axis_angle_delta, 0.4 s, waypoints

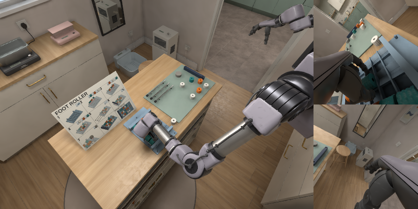R 487 -386 1201, 0 0 -100, 100 0 0, 96, tips 15 -12 123, 26 105 124, 5 106 125, -16 106 122, -40 102 103. L 419 455 888, 22 7 -97, -44 90 -4, 26, tips 15 -18 124, 23 -73 126, 5 -44 67, -12 -41 60, -27 -39 54. Base. Camera -32 679 1837, 50 -29 -81, -50 -86 0

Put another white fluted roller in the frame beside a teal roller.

left position: 0.0 0.0 0.0; rotation: 0.57 -0.82 0.01 0.4; gripper: 3.4; thumb: 0.0 0.5 0.0; index: 0.1 -0.8 0.0; middle: 0.0 0.0 0.7; ring: 0.0 0.1 0.5; little: 0.0 0.1 0.4
base: 0.0 0.0 0.0
